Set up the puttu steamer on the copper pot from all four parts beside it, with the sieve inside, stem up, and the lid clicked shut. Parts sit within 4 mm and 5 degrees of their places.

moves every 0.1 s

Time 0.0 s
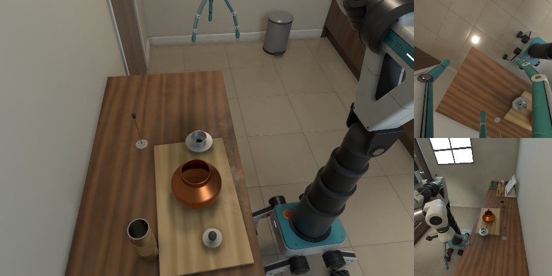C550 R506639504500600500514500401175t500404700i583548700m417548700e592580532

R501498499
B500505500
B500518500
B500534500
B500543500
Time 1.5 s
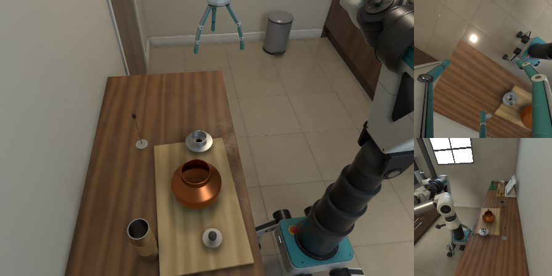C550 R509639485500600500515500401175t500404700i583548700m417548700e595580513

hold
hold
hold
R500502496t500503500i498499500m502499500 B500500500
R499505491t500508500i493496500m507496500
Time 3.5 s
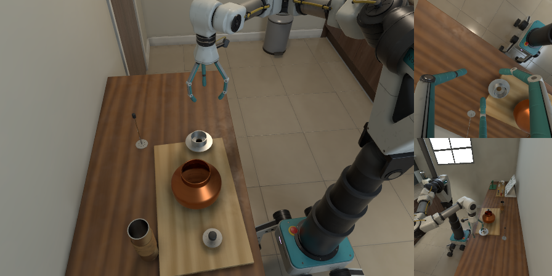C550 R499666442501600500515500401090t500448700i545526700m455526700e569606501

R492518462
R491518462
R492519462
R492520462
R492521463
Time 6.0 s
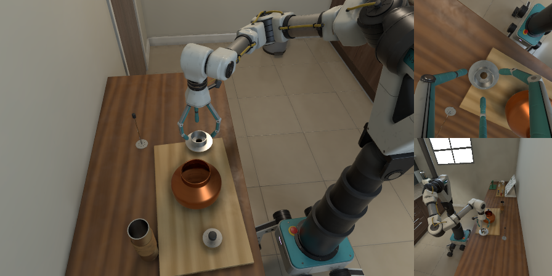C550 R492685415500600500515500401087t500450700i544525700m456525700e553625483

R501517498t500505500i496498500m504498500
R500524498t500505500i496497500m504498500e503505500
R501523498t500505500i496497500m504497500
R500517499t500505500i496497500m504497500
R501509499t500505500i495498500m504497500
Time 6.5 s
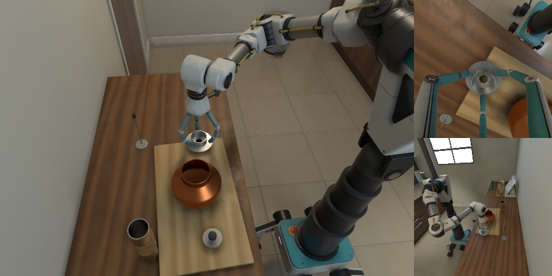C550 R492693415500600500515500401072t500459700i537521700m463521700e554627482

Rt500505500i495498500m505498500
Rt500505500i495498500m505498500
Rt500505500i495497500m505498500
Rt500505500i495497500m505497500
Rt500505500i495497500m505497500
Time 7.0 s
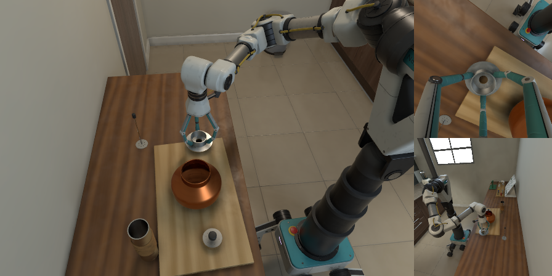C550 R492694415500600500515500401056t500467700i530518700m470518700e554627482

Rt500505500i500500499m505497500
Rt500506499i492495498m508495498
Rt500512497i483490496m515491496
Rt500517495i476486493m522487493
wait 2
R501493499
R501486499i478486494
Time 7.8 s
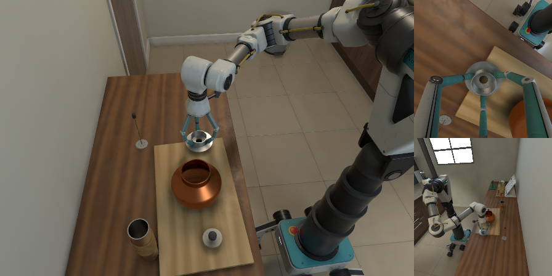C550 R492694415500600500515500401053t500469699i529518699m472517700e554627482

R501473498
R501461495
R500447489
R501440480e478472495
R500440468e470461490
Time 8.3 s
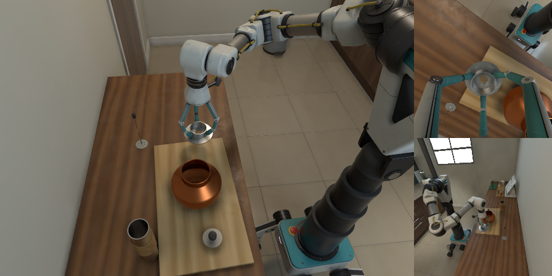C550 R492678412500600500515500401053t500469699i529518699m472517700e550622481

R500445457500500499500e464453485
R500456446e462455477
R500465439499500499500e462461469
R499475434e464470462
R499482431e466482454
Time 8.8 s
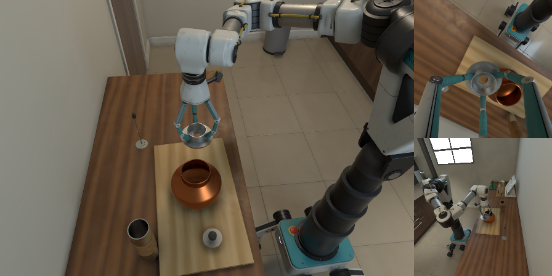C550 R492660390500600500515500401053t500469699i529518699m472517700e533605470

R499492431e470494450
R500501434e476503451
R500509451
R501513470
R502511487
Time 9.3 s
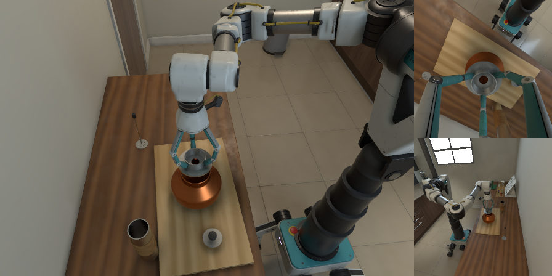C550 R491661366501600500515500401053t500469699i529518699m472517700e524604451

hold
hold
R501499499m522489493
hold
hold
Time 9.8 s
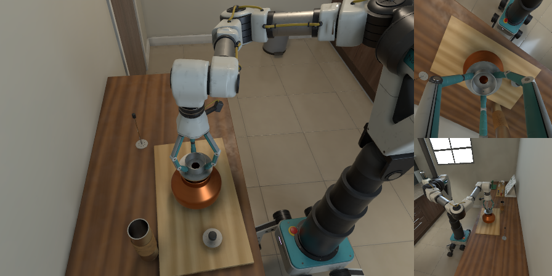C550 R491663365501600499515499401053t500469699i530517699m472517699e524606450

R501499499
R501501499
R501502498
R501504498i477487494m520487494
R501504498
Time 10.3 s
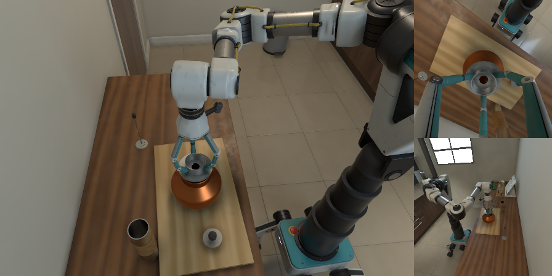C550 R491664365501600499515499401053t500469699i530517699m472517699e524606450

R501505499
R502506499
R502506499
R502506499
R501506499
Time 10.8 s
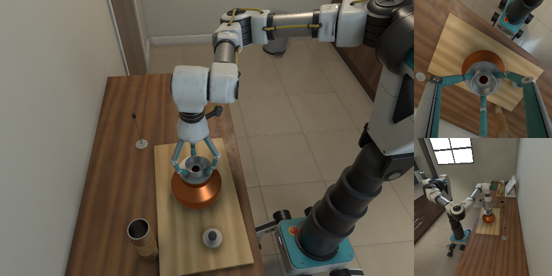C550 R491667365501600499515499401053t500469699i530518699m472517699e524608450

R501506499
R501504499
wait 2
R501499499t500509498i486492497m513493497
R501498499t500502500i498499500m502499500
Rt500499500i501500500m499500500
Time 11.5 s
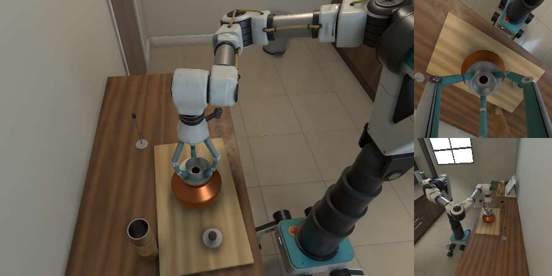C550 R491668365501600499515499401055t500468699i531518700m471518700e525608450

R501497499t500499500i501501500m499501500
R501493499t500498500i501501500m499501500
R501488499t500498500i502501500m498501500
R501476498t500492500i506503500m494503500
R499466495t500487500i510505500m489505500e494475499
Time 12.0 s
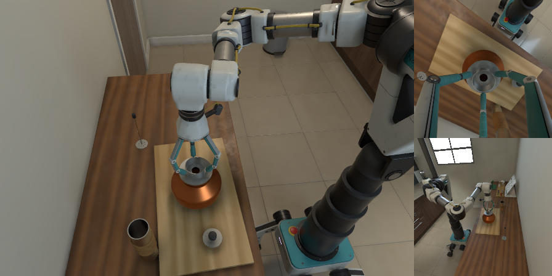C550 R491664365500600499515499401067t500460699i536521700m466520700e524607450

R490461482t500484500i513507500m486507500e488464486
R479462467t500488501m489506500
R470471454
R466480446t500498500
R464488444500500501500
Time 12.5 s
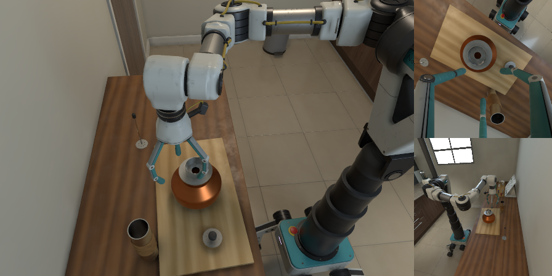C550 R481651350501600499515499401095t500446700i547527700m453527700e518595435

R464493443
R463497443
R463499443
R463503444
R465506447
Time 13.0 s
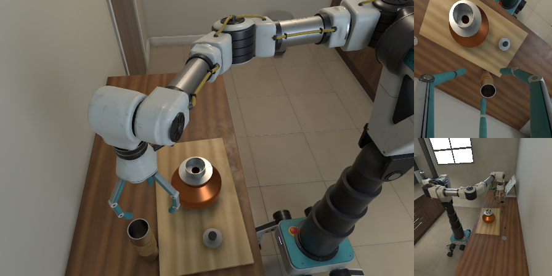C550 R465651326502600499515499401095t500446700i547527700m453527700e517591404

R474510459500500502500
R483511473
R492508487
R497504496
hold
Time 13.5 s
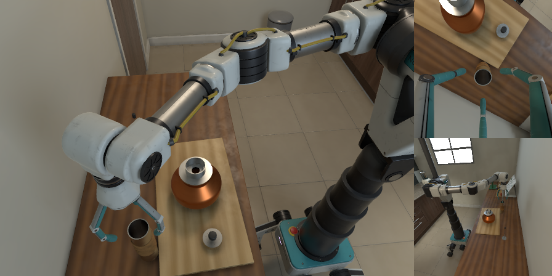C550 R459654316500600499515499401095t500446700i547527700m453527700e522589385

hold
hold
hold
hold
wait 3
R502505499t500505500i496498500m504498500
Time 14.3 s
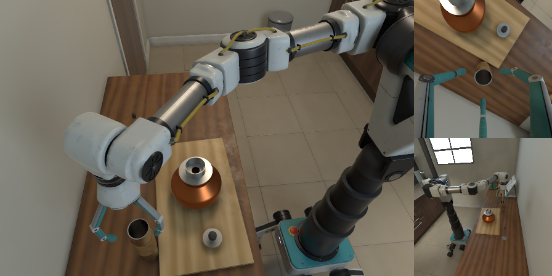C550 R458655316500600499515499401095t500446700i547527700m453527700e522589385

R503512499501500500500
R503525499t500505500i496498500m504497500
R502536500t500505500i496498500m504497500e503516495
R502544500t500505500i496497500m504497500e503520494
R502545500t500505500i496497500m504498500e504521494
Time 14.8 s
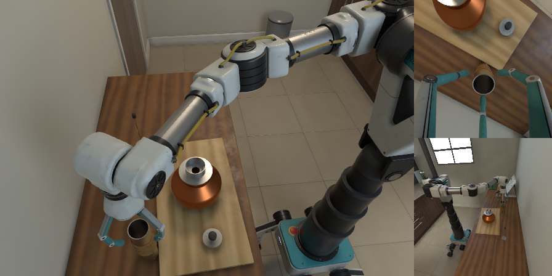C550 R459668317500600500515500401078t500455700i540523700m460523700e522594384

R502538499t500505500i496497500m505498500
R502526499t500505500i495498500m505498500
R502514499t500505500i495498500m504497500
Rt500505500i495498500m504497500
Rt500505500i495497500m505497500
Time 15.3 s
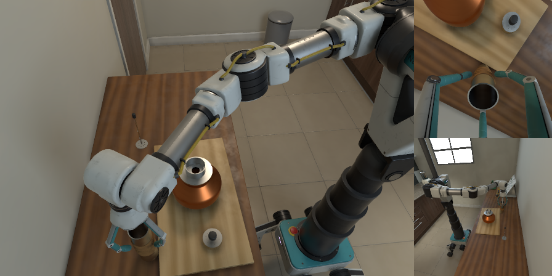C550 R459677316500600500515500401064t500463700i533520700m466519700e523600383

Rt500505500i495497500m505498500
Rt500505500i495497500m505497500
Rt500505500i495497500m505497500
Rt500500499i499499500m501499500
Rt500508498i490494497m510494497
Rt500516496i480488494m520488494
Rt500523494i472484491m527484491
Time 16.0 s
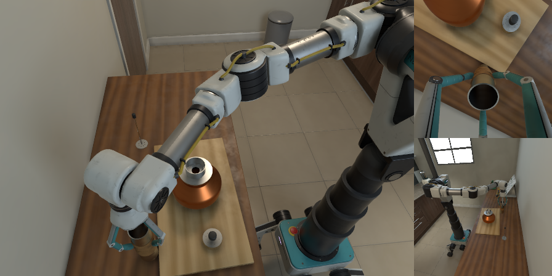C550 R459677316500600500515500401051t500468699i528517700m472516699e523600383

Ri473484491
R502498500
Rt500520495i474483491
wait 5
R502497500
hold
hold
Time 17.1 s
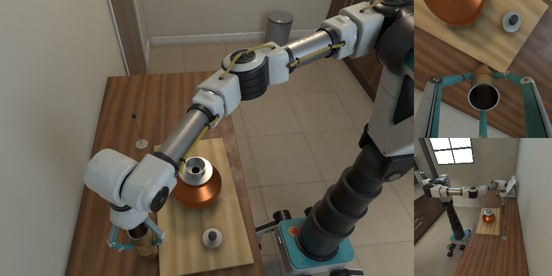C550 R459677317500600500515500401050t500469699i527517700m472516699e523600383

hold
R502493499i474482491m527485491
R502486500
R505474503
R508463509
R515453519
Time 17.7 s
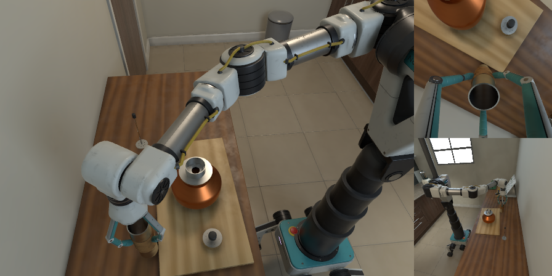C550 R459672317500600500515500401050t500469699i528516700m473516699e522597387

R520447529e485481550
R526446536e487481558
R530448541e490482559
R532450543e494485557
R532452544500500499500e497477556
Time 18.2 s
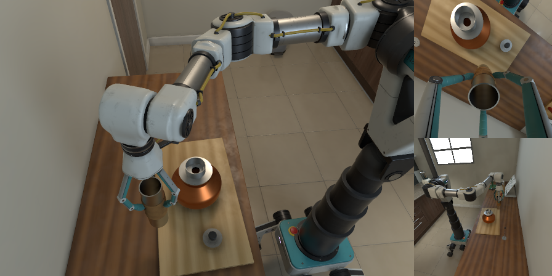C550 R469649332499600500515500401050t500469699i528516700m473516699e516590411

R533453545e501470557
R534455546
R536459548500500498500
R536465549e513470559
R536481549
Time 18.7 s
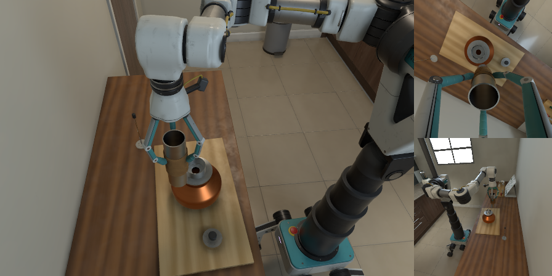C550 R482632352499600499515499401050t500469699i528516700m473516699e518580436

R534496546500500499500
R526511533
R514516517
R506513505i473483490m525484491
R503507499
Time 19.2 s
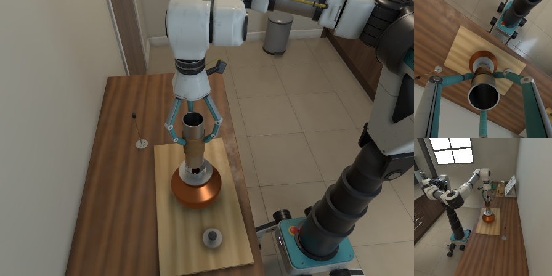C550 R491634366500600499515499401050t500469699i528516700m473516699e522579451

R502501499500500499500
hold
hold
hold
hold
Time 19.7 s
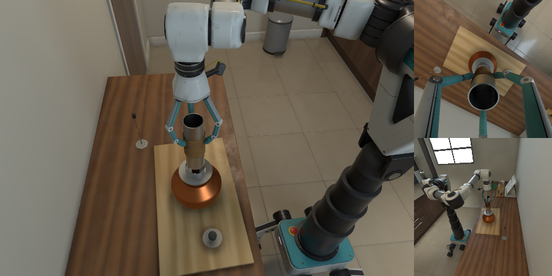C550 R492635366501600498515498401050t500469699i528516699m473516699e522579451

R501499499
R500499498
hold
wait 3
R502499499
R502501498501500501500
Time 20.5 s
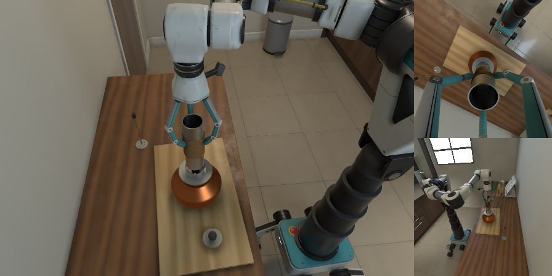C550 R491635365501600499515498401050t500469699i528516699m473516699e522580451

R503503498
R503504498
R502505498501500500500
R501506499
R501506499
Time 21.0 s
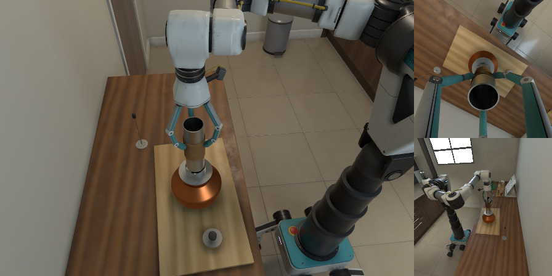C550 R491638365500600500515500401050t500469699i528516699m473516699e522581450

R502506499
R502506499
R502506499
R501506499
R501505499
